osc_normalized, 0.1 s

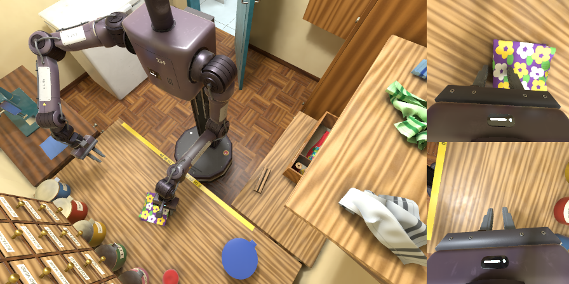R 519 -210 949, 2 42 -91, 97 20 11, 21. L 544 208 857, 38 3 -92, 29 -95 8, 43. Base. Camera 481 486 1879, -33 -25 -91, -54 84 -4

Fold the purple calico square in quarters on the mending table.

[0.000, 0.002, 0.001, 0.000, 0.000, 0.000, 0.63, 0.006, -0.013, 0.000, 0.000, 0.000, 0.000, 0.61, 0.000, 0.001, 0.001]
